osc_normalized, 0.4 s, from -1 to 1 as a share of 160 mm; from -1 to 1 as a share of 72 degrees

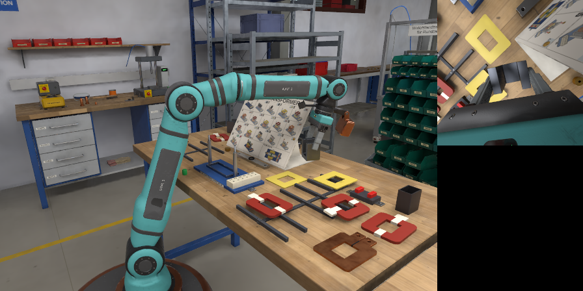R 609 -393 121, -19 20 -96, 73 68 0, 70. Base. Camera -483 -850 495, 72 62 -31, 64 -77 -3

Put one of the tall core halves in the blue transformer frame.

[0.045, -0.037, -0.032, 0.004, -0.009, -0.276, -0.08, 0.000, 0.000, 0.000]
